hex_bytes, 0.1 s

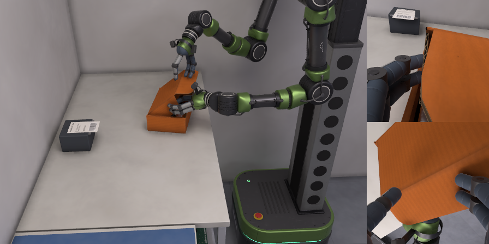R -16 686 1427, -15 97 -20, 58 25 77, 67, tips 0 -42 145, 12 41 147, -12 42 146. L -58 775 1329, -96 26 5, 4 -4 100, 0, tips 0 4 141, 12 -10 145, -12 -10 145. Base. Camera 892, -1 54 84, 100 2 0

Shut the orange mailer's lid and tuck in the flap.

7EC7DB7B97FD80180F4B08007ED80080081380080082D7FA800800800800800800FFF800800800800800800800800800800800800
